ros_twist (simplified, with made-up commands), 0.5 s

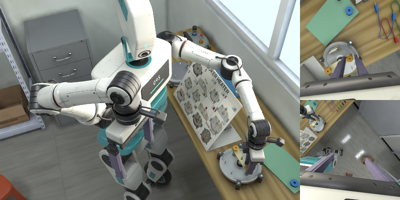R 326 -390 550, 0 0 -100, 0 -100 0, 128. L 568 35 96, 0 0 -100, 50 -87 0, 36. Base. Camera 674 -769 1299, -41 56 -72, 84 54 -6

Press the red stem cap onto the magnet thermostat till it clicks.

right_twist: {linear: {x: 0.000, y: 0.000, z: 0.000}, angular: {x: 0.00, y: 0.00, z: 0.00}}
right_gripper: {position: 0.128}
left_twist: {linear: {x: -0.001, y: -0.001, z: 0.030}, angular: {x: 0.00, y: 0.00, z: 0.00}}
left_gripper: {position: 0.036}
cmd_vel: {linear: {x: 0.000, y: 0.000}, angular: {z: 0.000}}
